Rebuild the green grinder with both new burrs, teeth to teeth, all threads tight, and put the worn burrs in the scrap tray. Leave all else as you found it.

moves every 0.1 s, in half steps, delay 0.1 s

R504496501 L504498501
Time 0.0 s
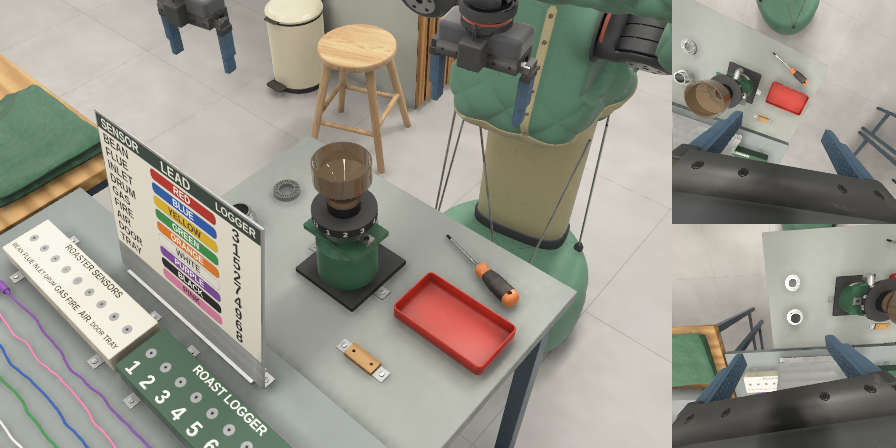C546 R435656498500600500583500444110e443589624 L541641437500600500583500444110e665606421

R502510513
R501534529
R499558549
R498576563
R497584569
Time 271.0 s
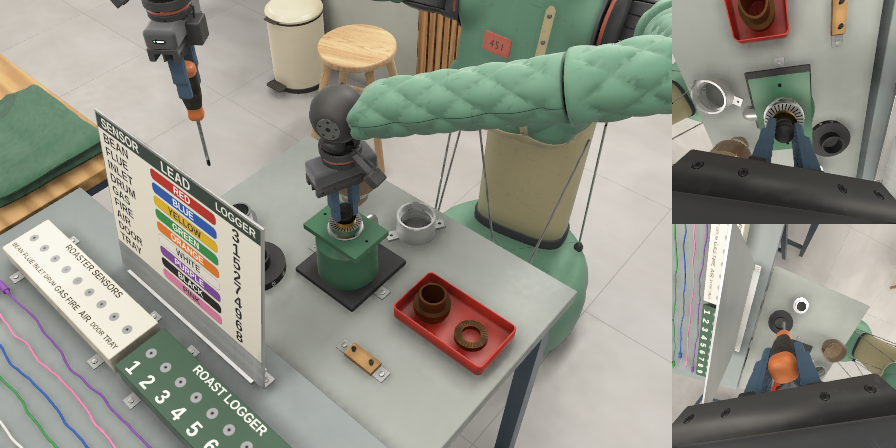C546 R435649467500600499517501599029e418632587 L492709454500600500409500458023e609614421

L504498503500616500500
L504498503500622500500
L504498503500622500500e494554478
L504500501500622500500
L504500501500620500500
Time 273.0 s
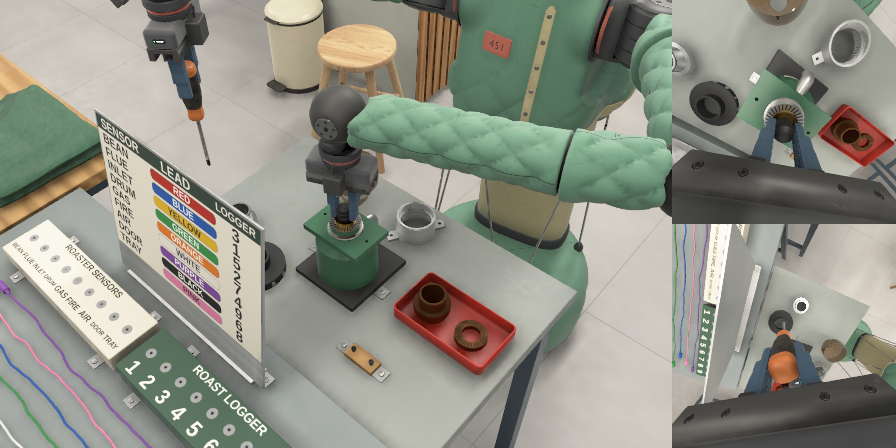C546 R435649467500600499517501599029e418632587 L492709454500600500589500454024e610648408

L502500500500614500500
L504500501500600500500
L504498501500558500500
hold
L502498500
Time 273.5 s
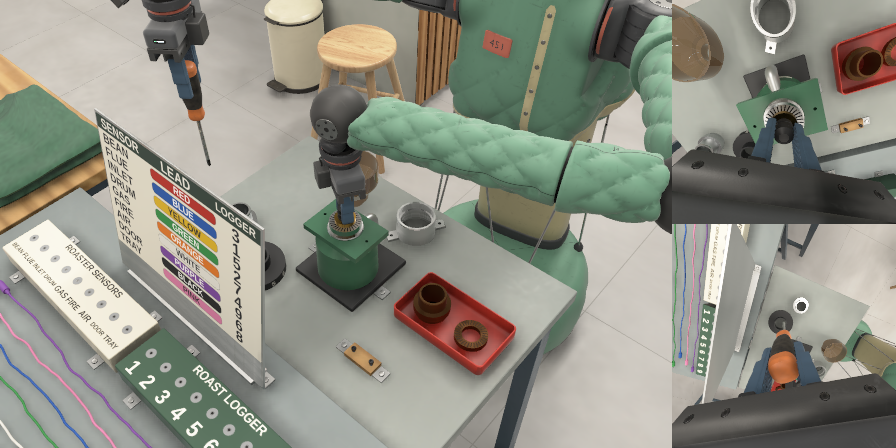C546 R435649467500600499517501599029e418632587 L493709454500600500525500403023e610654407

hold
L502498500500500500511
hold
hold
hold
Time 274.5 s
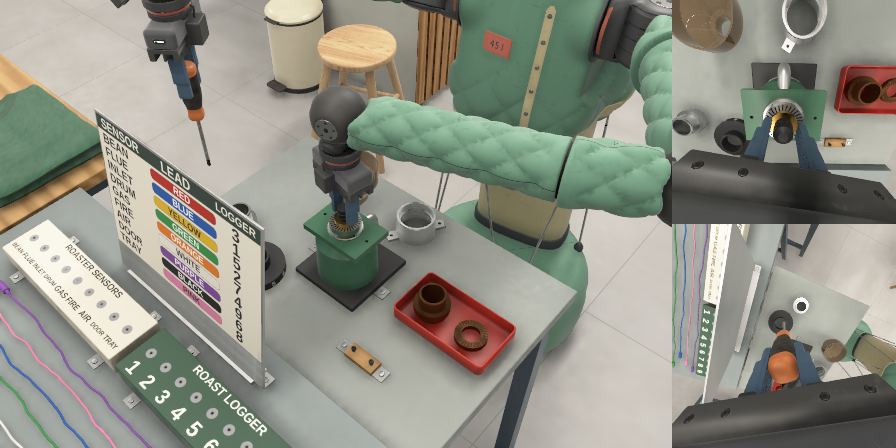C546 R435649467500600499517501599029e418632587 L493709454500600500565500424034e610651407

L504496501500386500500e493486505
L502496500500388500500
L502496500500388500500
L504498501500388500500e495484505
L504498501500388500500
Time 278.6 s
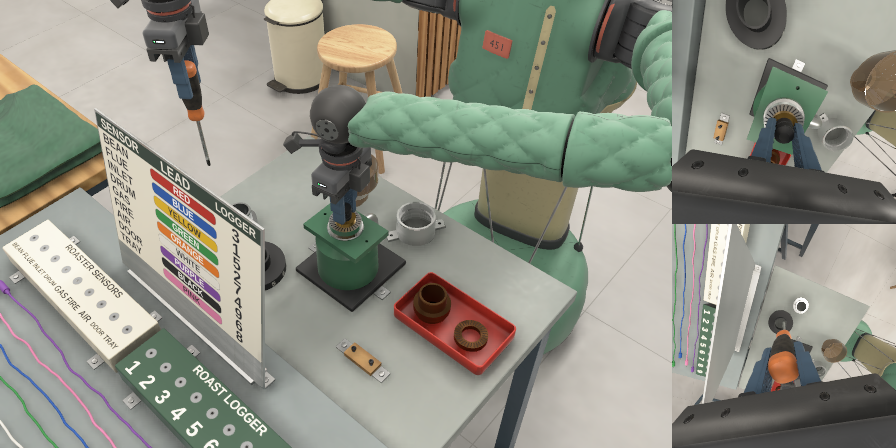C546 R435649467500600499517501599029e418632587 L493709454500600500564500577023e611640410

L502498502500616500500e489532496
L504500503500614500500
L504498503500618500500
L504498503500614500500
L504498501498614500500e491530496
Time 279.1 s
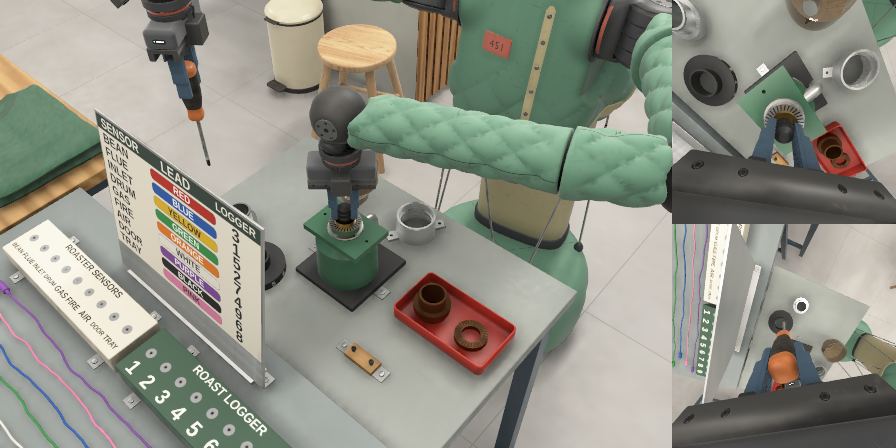C546 R435649467500600499517501599029e418632587 L492709454500600500599500485023e610647408

L504498501500618500500
L504498501500614500500e493528497
L502498500500616500500
L502500500500584500500
L502500500500538500500
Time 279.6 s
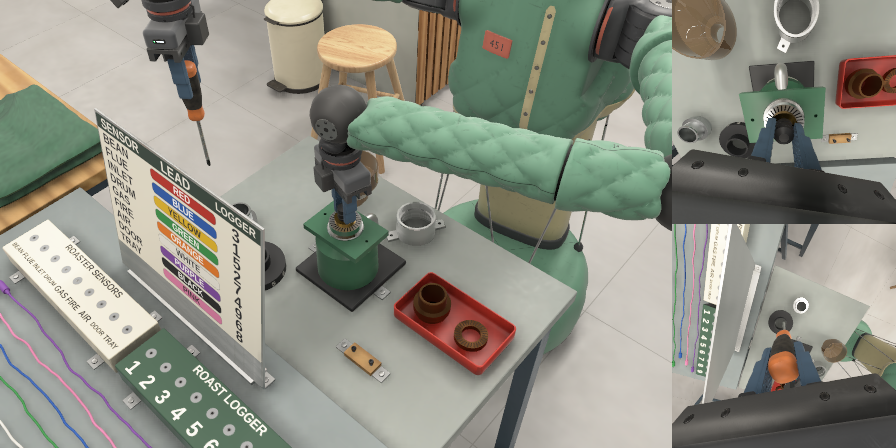C546 R435649467500600499517501599029e418632587 L493709454500600500539500408024e610653407

L504498501500510500500
hold
hold
L504498501500508500500
L504498501500516500500
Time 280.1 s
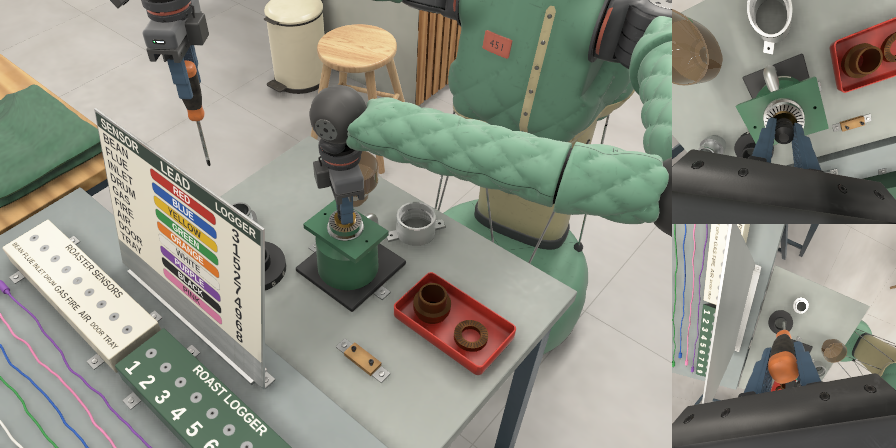C546 R435649467500600499517501599029e418632587 L493709454500600500523500403022e610654407

L502498500500522500500
L502498500500522500500e494504501
L502498500500520500500
L504498501500516502500
L504498501500514502500
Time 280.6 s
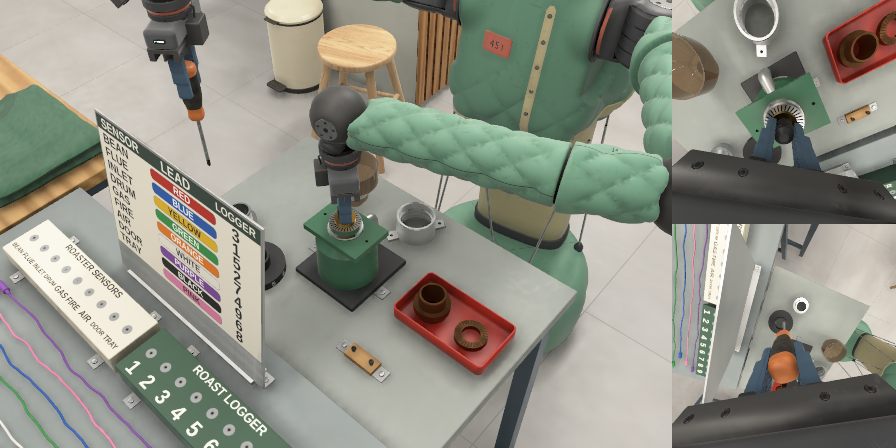C546 R435649467500600499517501599029e418632587 L493709454500600500507500400022e610654407

L504498501500512500500
hold
L502498500500504500500
hold
hold
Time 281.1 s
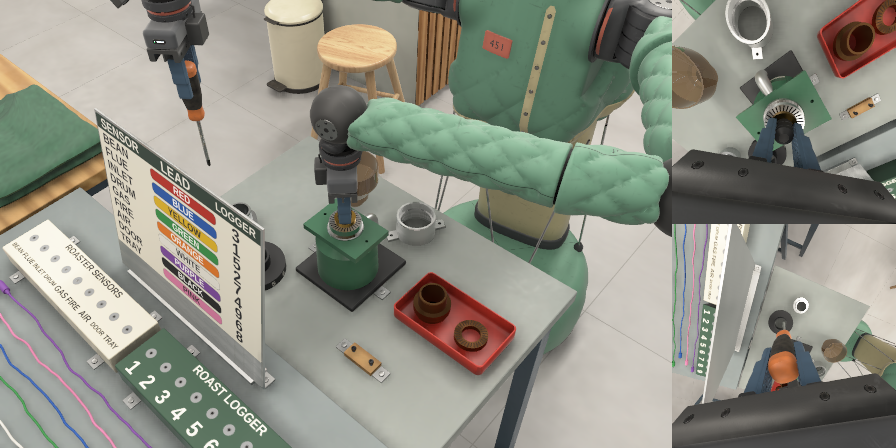C546 R435649467500600499517501599029e418632587 L493709454500600500500500400022e610654407

L502498500500502500524
hold
hold
hold
hold
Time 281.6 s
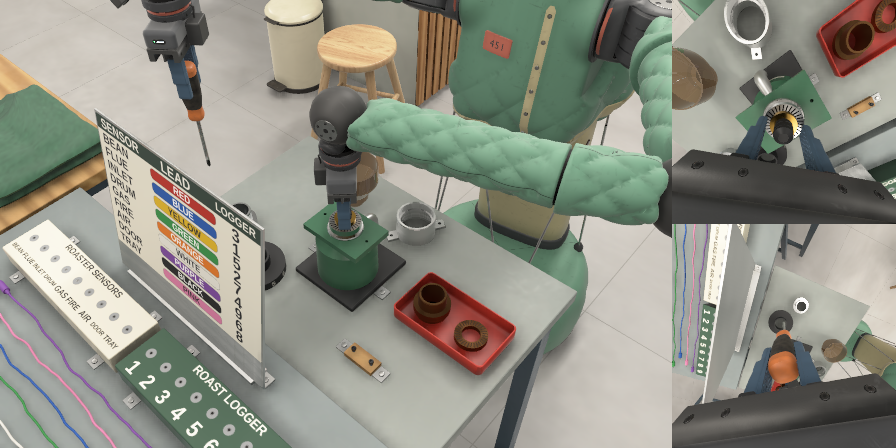C546 R435649467500600499517501599029e418632587 L492709454500600500499500400046e610654407

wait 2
L504476501
L506454503500494500500
L515446509500468500500
L525456517500438500540
L538480525500414500540e518478499
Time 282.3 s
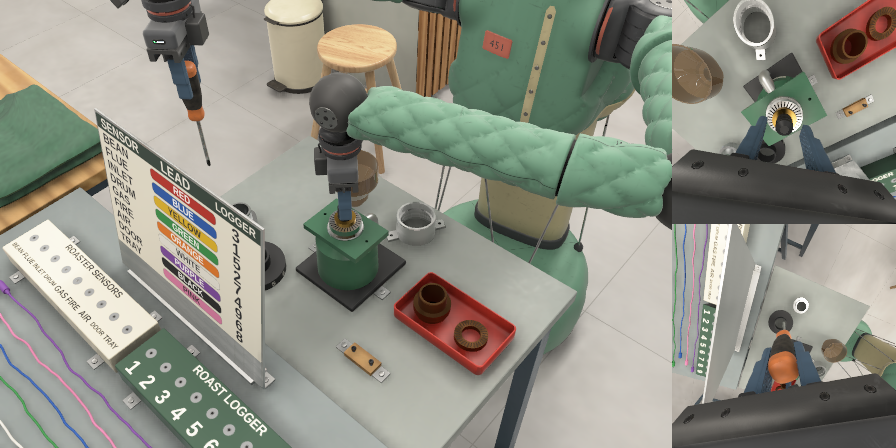C546 R435649467500600499517501599029e418632587 L493702455500600500507500400046e611651407

L547506533500402500540e525484497
L551522534500400500540e523492496
L550528536500398500524e521496496
L549528534500398500500e519496497
L547528533500398500500e519496497
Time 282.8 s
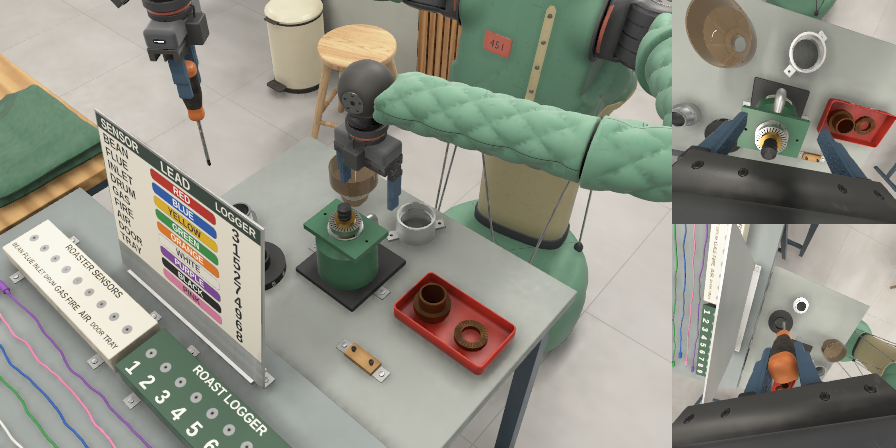C546 R435649467500600499517501599029e418632587 L505704463500600500580500440097e618645407

L549530534502398500500e519496497
L549530534502398500500
L549530534500398500500
L547532533500398500500e513500498
L545536533500396500500e510496500
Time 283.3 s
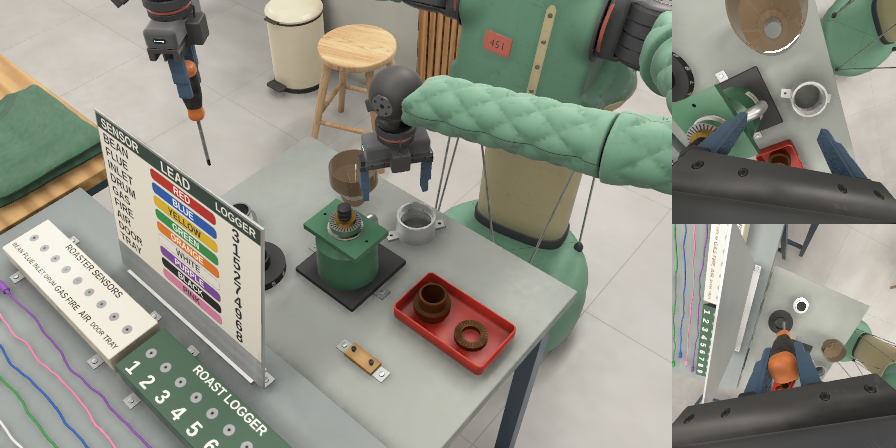C546 R435649467500600499517501599029e418632587 L516713471500600500597500526097e623642406

L541542530500394500500e506498499
L536546525500398500500e503508496
L526546515500420500500e497518495
L515542509500448500500e493522495
L507528503500472500500e493518497
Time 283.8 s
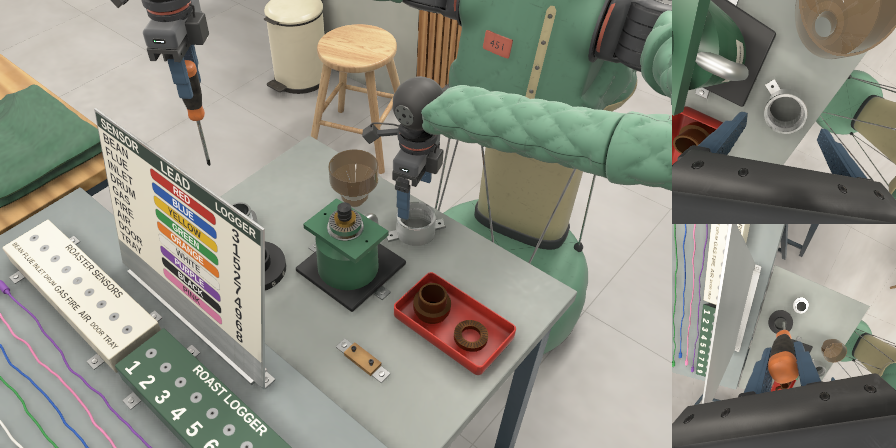C546 R435649467500600499517501599029e418632587 L526724478500600500541500591097e625641406

hold
hold
hold
L502518500
L502540500
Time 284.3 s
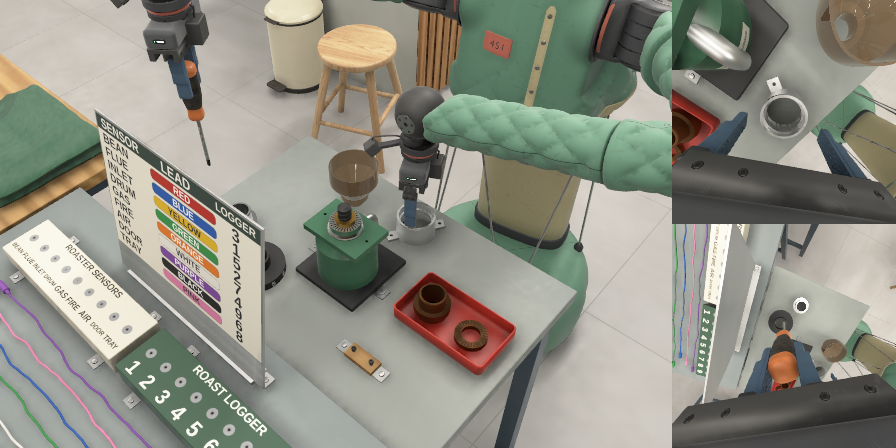C546 R435649467500600499517501599029e418632587 L526728478500600500530500595097e625642406

L502552500
L502546500
L504536501
L504524501e494516497
hold
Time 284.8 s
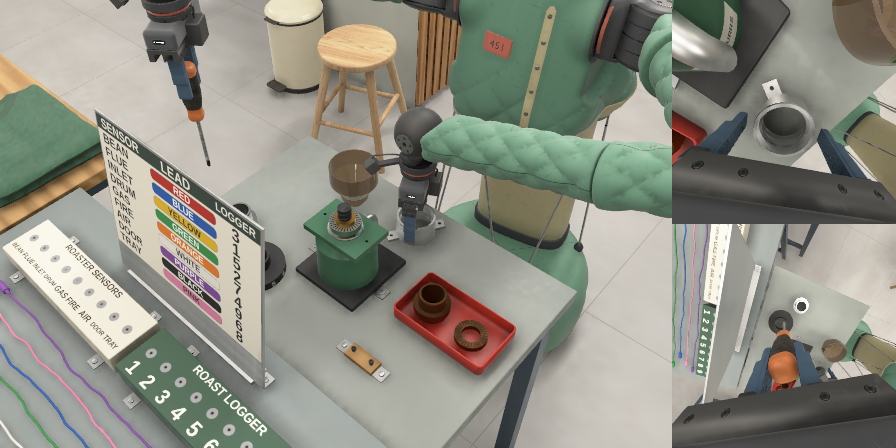C546 R435649467500600499517501599029e418632587 L526739478500600500530500595097e623649405

L502500502
L502498500
L502498500500500500460
L502498500500500500460
L504498501500500500460
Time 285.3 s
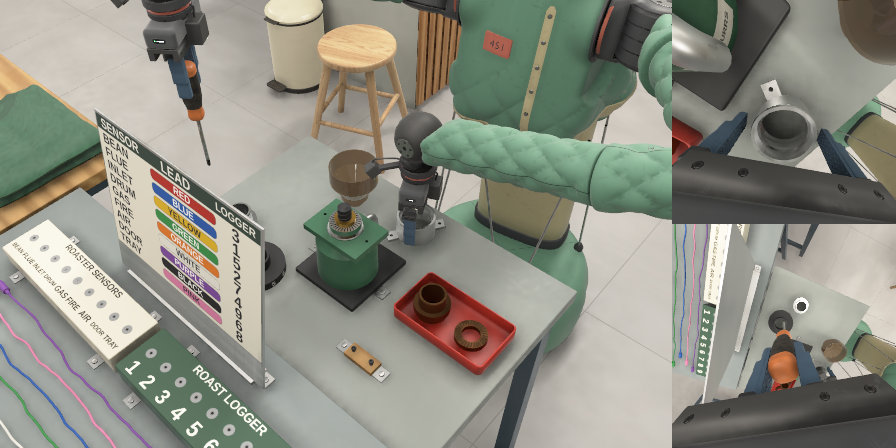C546 R435649467500600499517501599029e418632587 L526741478500600500530500595092e622650405

L504498501500500500460
L504498501500500500490
L502498500500500500490
L502498500500500502490
hold
hold
L502498500500500500500
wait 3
L502476502500496500500
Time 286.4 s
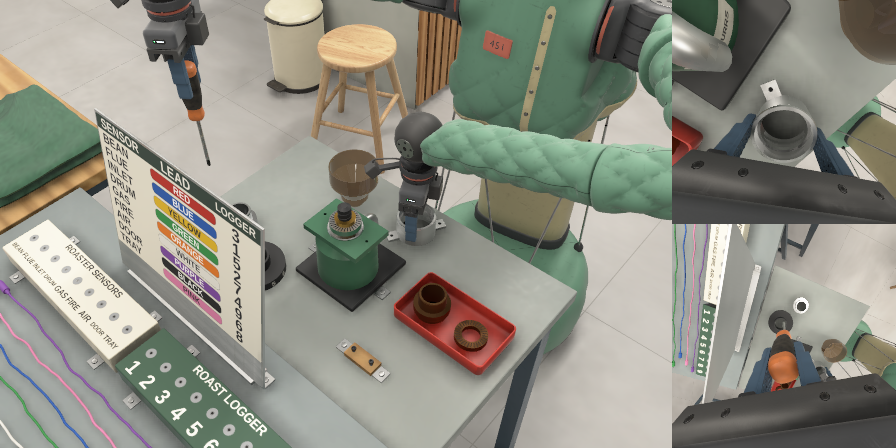C546 R435649467500600499517501599029e418632587 L526741478500600500530500595076e622650405

L502450500500486500500
L502420500500464502500
L500402500500444502500e517450509
L498390500500432500500e513436515
L496388497500428500500e515432517
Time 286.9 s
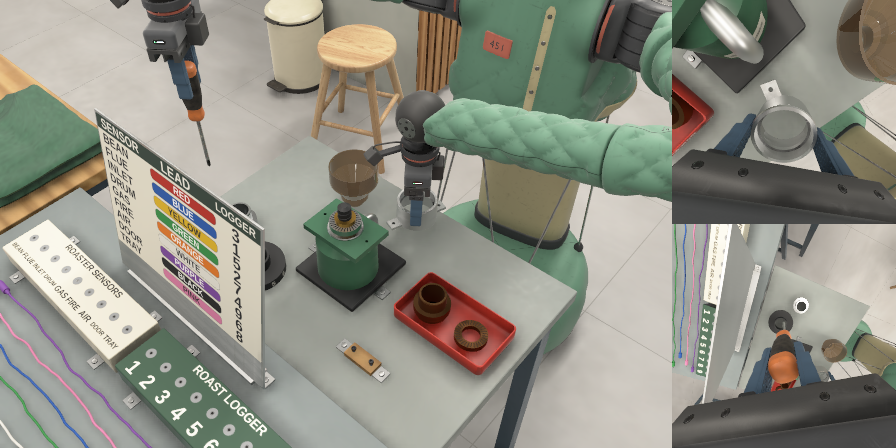C546 R435649467500600499517501599029e418632587 L526727478500600500507500600076e625642406

L493390495500428500500e515436519
L490388490500426500500e514436521
L484390487502428500500e510438524
L477392481500426500500e505436527
L464404473500428500500e491446527
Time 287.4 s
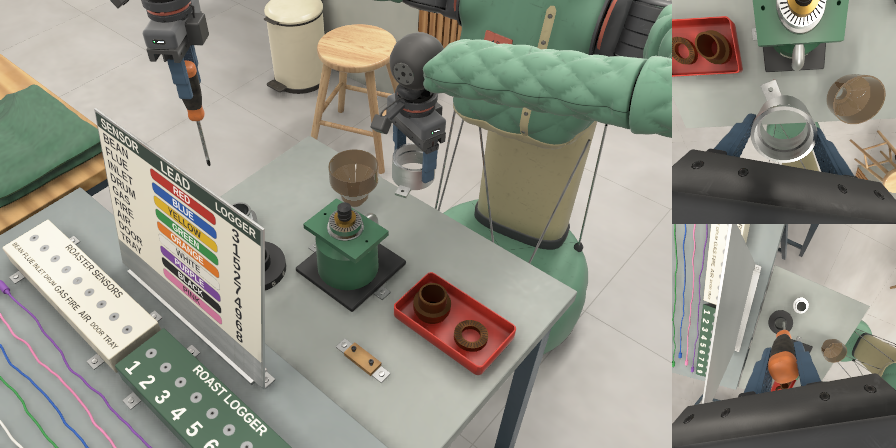C546 R435649467500600499517501599029e418632587 L523699476500600500444500583076e630622412

L450418464500430500500e479454527
L434452453500430500500
L423484445500428500500
L418512440500426502500
L420526440498428502500
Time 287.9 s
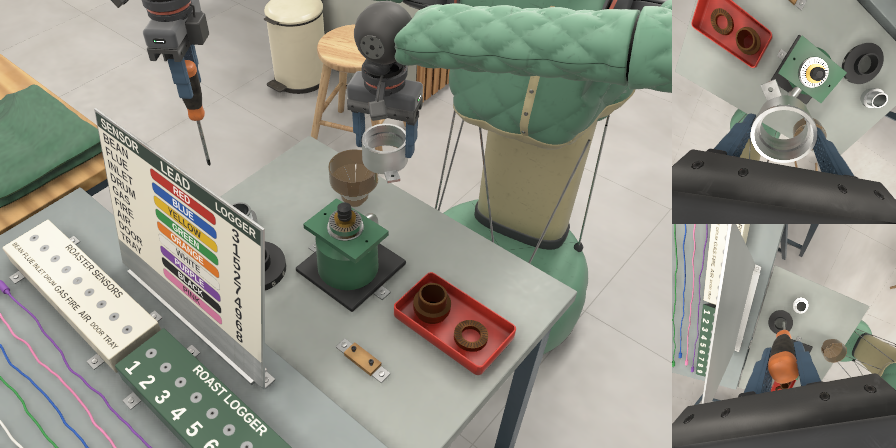C546 R435649467500600499517501599029e418632587 L508683466501600501405500532076e625610419

L434544451498432502500
L450560464498440502500
L475578481500462502500e452530495
L495586495e463538489
L504574499
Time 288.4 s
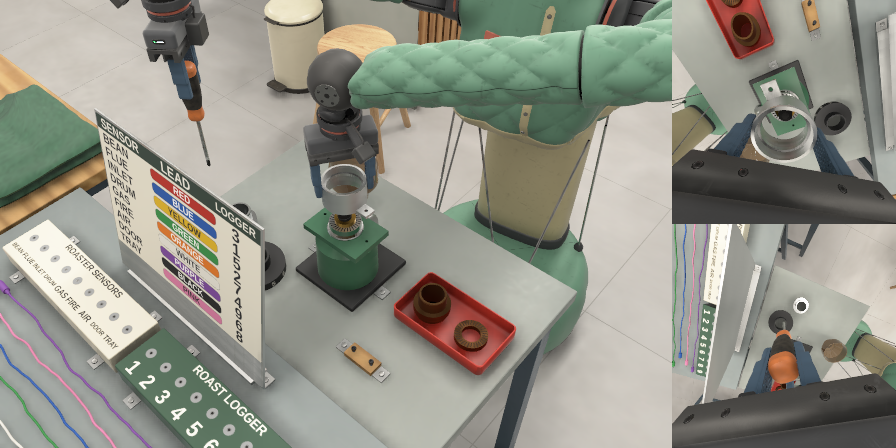C546 R435649467500600499517501599029e418632587 L493696454500600500402500478076e612612421

L504550501
L502524502
L504508503
hold
hold
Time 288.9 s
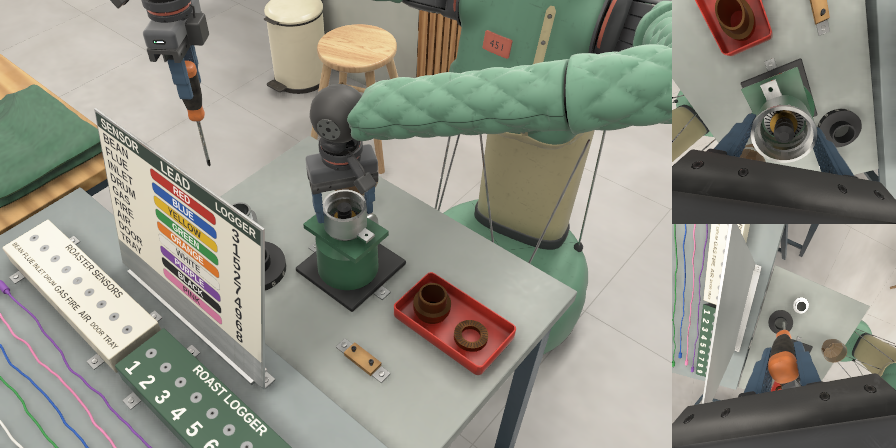C546 R435649467500600499517501599029e418632587 L492709454500600500402500478076e609617419

L502500500
L502504498500498500500
L502508498
L502510500
hold
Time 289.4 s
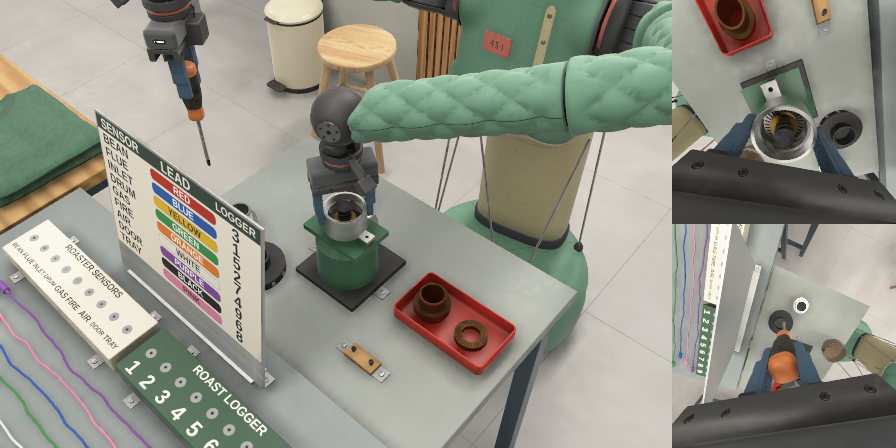C546 R435649467500600499517501599029e418632587 L493710454500600500403500477076e609617419

hold
hold
L504498501500500500522
hold
hold
hold
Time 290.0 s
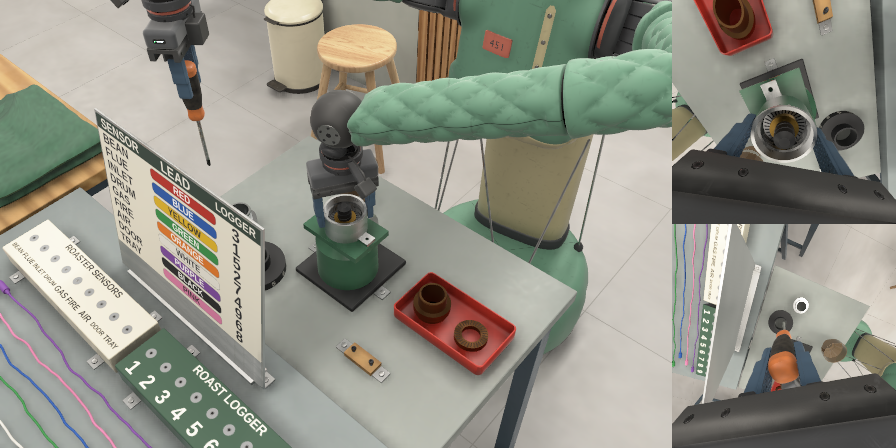C546 R435649467500600499517501599029e418632587 L493711454500600500403500477077e609618419

hold
hold
L502486500
L502464500
L503446494500506500500
L505436485500514500500
